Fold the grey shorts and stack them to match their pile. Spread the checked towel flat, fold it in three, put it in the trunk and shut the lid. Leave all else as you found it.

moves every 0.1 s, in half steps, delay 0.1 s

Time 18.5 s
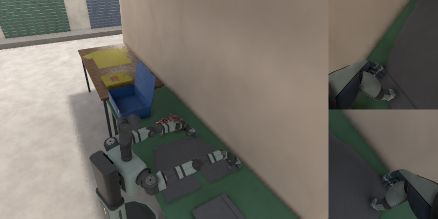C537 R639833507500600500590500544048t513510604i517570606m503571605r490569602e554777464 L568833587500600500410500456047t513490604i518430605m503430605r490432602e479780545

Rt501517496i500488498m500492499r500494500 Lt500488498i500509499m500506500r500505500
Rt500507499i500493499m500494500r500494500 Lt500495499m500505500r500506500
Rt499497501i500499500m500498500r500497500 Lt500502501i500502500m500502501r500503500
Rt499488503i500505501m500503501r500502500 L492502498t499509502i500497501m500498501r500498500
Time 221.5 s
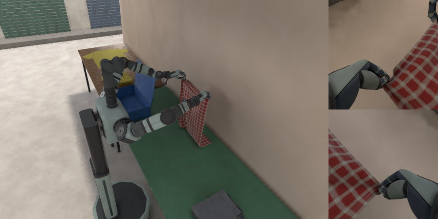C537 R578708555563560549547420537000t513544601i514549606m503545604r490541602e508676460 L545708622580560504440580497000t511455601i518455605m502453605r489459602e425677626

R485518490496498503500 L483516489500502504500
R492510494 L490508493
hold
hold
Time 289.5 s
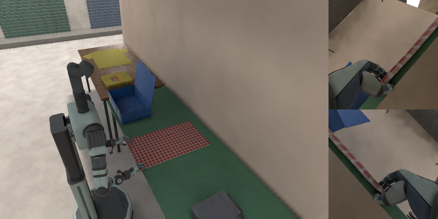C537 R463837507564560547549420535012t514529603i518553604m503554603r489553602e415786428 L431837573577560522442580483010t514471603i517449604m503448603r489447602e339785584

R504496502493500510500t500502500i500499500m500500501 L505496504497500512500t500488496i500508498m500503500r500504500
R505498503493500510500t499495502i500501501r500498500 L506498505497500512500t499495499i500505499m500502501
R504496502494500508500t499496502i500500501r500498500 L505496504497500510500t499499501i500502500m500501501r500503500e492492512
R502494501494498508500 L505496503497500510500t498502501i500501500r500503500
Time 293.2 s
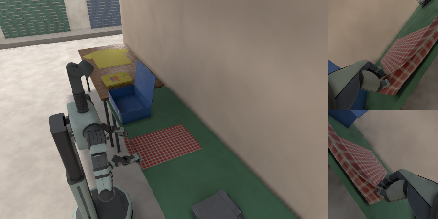C537 R460815505531592523574461555000t513536602i518547605m503547604r489543602e426773413 L427815571538592511412539474000t514465603i518453605m503453605r489458602e334773601

R531472515494500508500e524504514 L531472515497500510500e526504510
R533472514494500508500e527502513 L532472516497500510500m500504498e527502513
R532474516494500508500e536496513 L532474516497500510500t500490496e533496518
R534476517494500508500 L534476517497500510500e538488527
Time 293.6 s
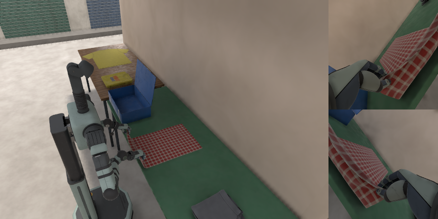C537 R467808508525595519577469556000t513536602i518547605m503547604r489543602e434773416 L435808575530595509409531474000t514465603i518453605m503453605r489458602e342774605

R534478517494500508500 L535478515497500510500e536480535
R532480516494500508500 L533480514497500510500e534468544
R527482513495500506500t501509496i499492497m500498499 L528484511496500507500t500489495e530458548
R521484512497500505500t501512495i499491496m501497498e553456497 L522486509497500505500e525456544
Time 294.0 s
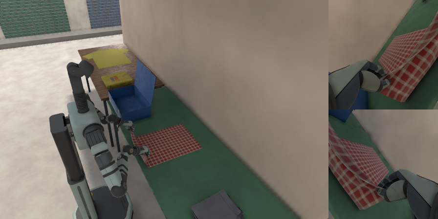C537 R474805512520597515578475558000t513536602i518547605m503547604r489543602e442769417 L441805578524597507407525473000t514465603i518453605m503453605r489458602e348770610

R517486511498500504500t502516493i499488495m501496498e548458501 L519486507497500505500t500485493i498511496m501505498e524462536
R518490509498500504500t503518491i500487494m501495498e541472511 L517488506t501482492i498512495m501506498e531474524
R516492508497500505500t502517492i500487495m500496498e534488521 L516492508497500505500t501479490i499514494m501506497e536490513
R517492506497500505500t502518491m500495498r500499500e532498531 L516494508t502480490r500501500e541500502
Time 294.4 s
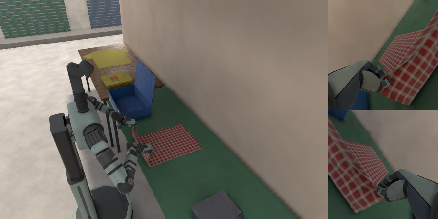C537 R479801515517598513579479558000t513537602i518547605m504546604r489543602e454761419 L447801580520598506406521473000t514465603i518453605m504454605r489458602e355762618

R522492509496500505500t502520489i498485493m500494497e535500542 L519494511499500506500t502479490i499514494m500506497e555506498
R530490512495500506500t502520490i499485494e543496552 L526492515498500508500t499485494i497510496m500505498e570504498
R535488515494500508500t502515493i500487495m500496498e547486554 L533488518497500510500t499489496i497508497m500503499e575492501
R537490516494500508500t504518491i501486494m500495498e545478549 L535490519497500510500t500486494i499511496m500502499e569482505
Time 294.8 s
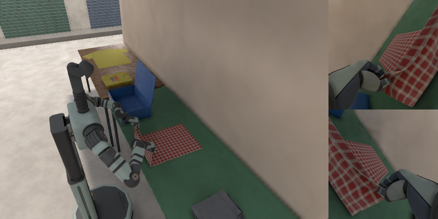C537 R485799517513599510580484558000t513538602i518548605m504546604r489543602e462759429 L453799583516599504405517472000t515464603i517453605m504456604r489459602e368762618

R534492517494500508500t502512495i499489496m500496499r500499500e540474542 L533492518497500510500t499490496i500509497r500501500e559476507
R533494514495500506500t501507497i500492497m500498499e534474535 L534496517498500508500e550474507
R532498516496500505500e524478528 L532498516498500508500m500501500e541472507
R534504517496500505500t501508497i499491497 L532504516499500506500e533474505
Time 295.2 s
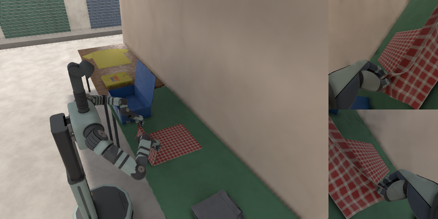C537 R493798521508599506580490559000t513537602i518548605m503546604r489542602e469754436 L460799587510599503404510472000t515464603i518453606m503456604r489460602e379756620

R532510516496500505500 L534510517499500506500e529482501
R532516516496500505500m500497499 L534516517m500502499
R532520516497500505500 L534518517498500504500
R532522516498500504500 L532522516497500505500
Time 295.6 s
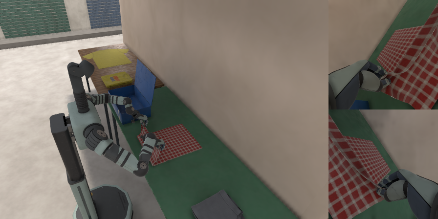C537 R500802525504600503581495559000t513537603i518547606m503546605r489542602e471754441 L468802591506600502404506472000t515464603i518453606m503456604r489460602e384754620

R531524515496500503500 L532524516499500506500
R531526515496500503500 L531526515500500504500
R531528513497500505500 L529528514498500504500
R531526515497500505500e502510528 L529526514498500504500
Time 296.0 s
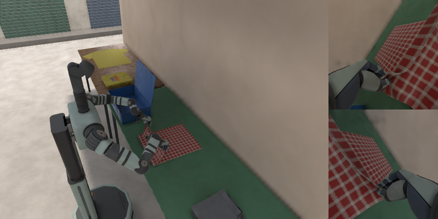C537 R506807527502600501581498559000t513537603i518547606m503546605r489542602e472755444 L474807594502600501404502472000t515464603i518453606m503456604r489460602e387755618

R529524514496500503500 L528524516500500504500
R527526513496500503500 L529526514500500504500
R527526513498500504500 L527526513497500505500e528508480
R527526513498500504500 L527526513497500505500
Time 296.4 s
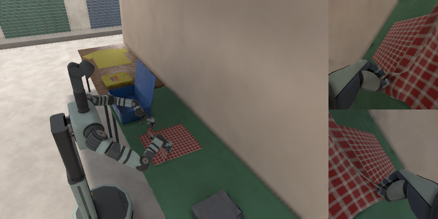C537 R513813531498600499581502559000t513537603i518547606m503546605r489542602e473756450 L481813597498600500404498472000t515464603i518453606m503456604r489460602e392755616

R525528512496500503500 L525528512498500504500
R525528512496500503500 L525528512500500504500
R523528511497500505500 L524528514500500504500
R520528510 L522526511498500504500
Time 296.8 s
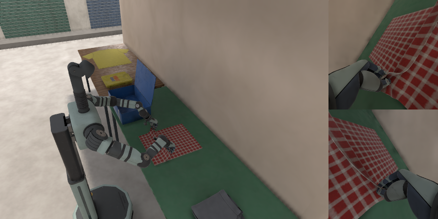C537 R519820534495600496580507559000t513537603i518547606m503546605r489542602e474756458 L487820600494600498404493472000t515464603i518453606m503456604r489460602e399756611

R518524509498500504500 L518524509499500502500
R513518506 L513518506501500503500
R507510504 L506510505
R502504501498500499500 L502504501
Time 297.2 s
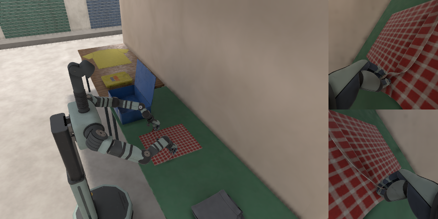C537 R523824535493600495580509559000t513537603i518547606m503546605r489542602e474756463 L491824602492600498404491472000t515464603i518453606m503456604r489460602e403756608

L498500499
hold
hold
hold
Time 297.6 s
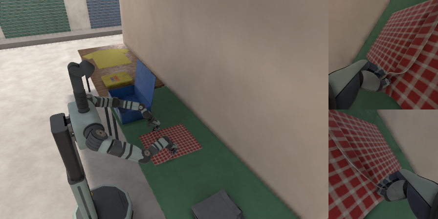C537 R523824536493600495580509559000t513537603i518547606m503546605r489542602e474756464 L491824602492600498404491472000t515464603i518453606m503456604r489460602e403756607

hold
R499498497 L496498498
hold
R499498497
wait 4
R501502498499500502500 L500502500499498502500
R504508500497502505500 L504506502497498505500
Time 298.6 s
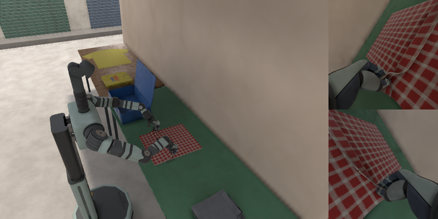C537 R523824535493600495580509559000t513537603i518547606m503546605r489542602e474756464 L491824602492600498404491472000t515464603i518453606m503456604r489460602e404756607

R509514504495502506500 L511512505497498510500
R514518507494502508500 L514518507497498512500
R517522506493504510500 L518522509497496512500
R515520505493504510500 L514520507497496510500
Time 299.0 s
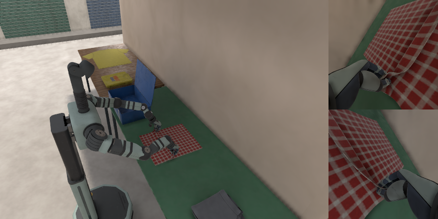C537 R526828536487599491581516557000t513537603i518547606m503546605r489542602e474754474 L493828603484599495406484471000t515464603i518453606m503456604r489460602e412754601

R509514504494502508500 L509512504498498508500
R504508502496502505500 L505508503499498506500
R499502497
R497498496499500502500 L496498498
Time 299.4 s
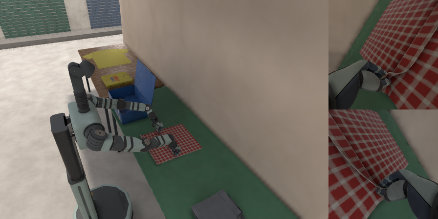C537 R528832538482598488581522555000t513537603i518547606m503546605r489542602e472751485 L496832604479597493407478469000t515464603i518453606m503456604r489460602e419751593

L495496497500500500500
hold
hold
hold
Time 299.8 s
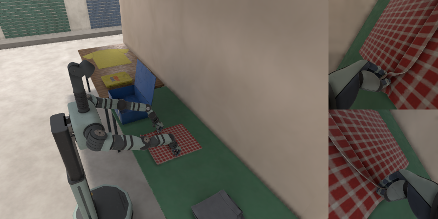C537 R528832538481597487580523555000t513537603i518547606m503546605r489542602e472750486 L496831603479597493407477470000t515464603i518453606m503456604r489460602e419751593

hold
R494496495 L492496498
R492496494
R492496494
hold
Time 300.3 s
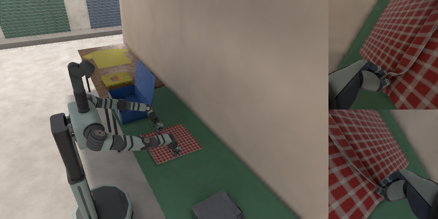C537 R528831537481597487580523555000t513537603i518547606m503546605r489542602e472751484 L495831603479597493407477469000t515464603i518453606m503456604r489460602e419751594

hold
hold
Rt501507497i499493497m500498499r500501500 Lt499492497i499508497m500501500r500499500
R495496497t501502500i500496499m500499500r500503500 L495496497t499497499i499505498m500499500r500497500
Rt500493501i500502499m500504500r500509500 Lt498505501i499498500m500494501r500494500
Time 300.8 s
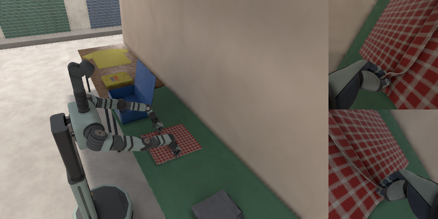C537 R528831537481597487580523555000t513536603i517548606m503546605r489543602e472751484 L495831603479597493407477469000t514465603i518453606m503456604r489459602e419751594

Rt500491502i500503500m500505501r500509500 L494496499t498508501i500496500m500493501r500494500
Rt500491501i500504500m500505500 Lt498509501i500496500m500493501r500493500
Rt500495500i500502500m500502500 Lt499505501m500497501r500494500
Rt500499500 Lt500501500i500499500m500499500
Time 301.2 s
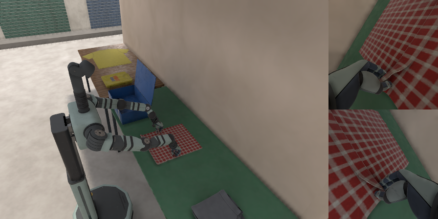C537 R528831537481597487580523555011t513527604i518551605m503551605r489551602e472751484 L495831604478597493408477469011t512473605i518449606m503449606r489451602e418751594

Rt500499500i500501500 Lm500501500
Rt500498500i500503500m500502500r500502500 Lt500502500i500498500m500498500r500497500
R496494498 Lm500498500
hold
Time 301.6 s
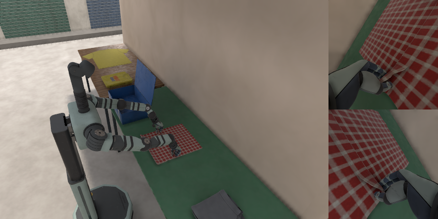C537 R528831537481597487580523555013t513526604i518552605m503552605r489552602e472751484 L495831604478597493408477469012t513473605i518448605m503448606r489448602e418751594

R495496497m500501500r500501500 Lt500499500i500501500m500501500r500500501
Rt500497500i500503500m500503500r500503500 L495496497t500503500i500497500m500497500r500497500
Lr500497500
L495496497
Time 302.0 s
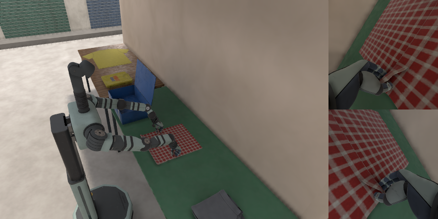C537 R528831537481597487580523555019t513524604i518555605m503555605r489555602e473751484 L495831603479597493407477469018t512476605i518445605m503445606r489445602e418751594

L496496498
hold
Rt500499500m500501500r500501500 Lt500499500i500501500m500501500r500501500
Rt500497500i500502500m500503500r500503500 Lt500503500i500497500m500497500r500497500
hold
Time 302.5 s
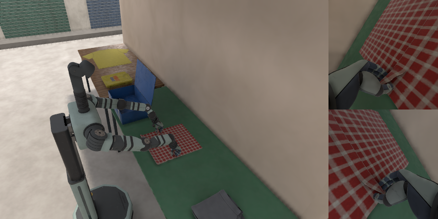C537 R528831537481597487580523555021t513523604i518556605m503556605r489556602e472751484 L495831603478597493408477469020t512477605i518444606m503444606r489444602e419751594

hold
R496496498
hold
hold
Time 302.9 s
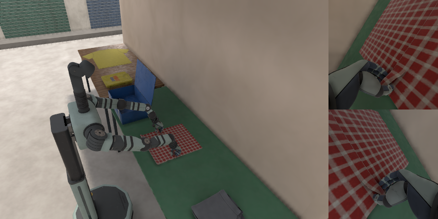C537 R528831537481597487580523555026t512520604i518558605m503559605r489559602e472751484 L495831603479597493407477469026t512480605i518441606m503441606r489441602e419751594

R495496497
hold
hold
R495498497501500498500t500499500i500501500m500501500r500501500 Lt501499500i500501500m500501500r500501500
R500498500502502496500 L500496500501500498500t501501500i500499500m500499500r500499500
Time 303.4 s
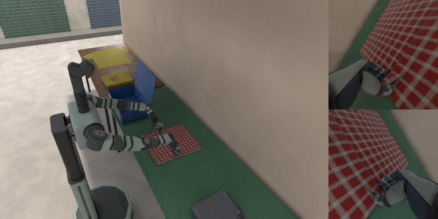C537 R528831537481597488580522555026t512520604i518558605m503559605r489559602e473751484 L495831603479597493407477469026t512480605i518441606m503441606r489441602e419751594

R506496501503502495500t500498500i500502500m500502500r500502500 L507496504503498495500
R513496506504502493500i500502500 L513496506504498493500t500503500i500497500m500497500r500497500
R516496508506502492500t500498500i500502500m500502500r500502500 L515496510503496490500t500501500i500499500m500499500r500499500
R518496509507504490500t500497500i500503500m500502500r500502500 L520496510503496488500t500503500i500497500m500497500r500497500
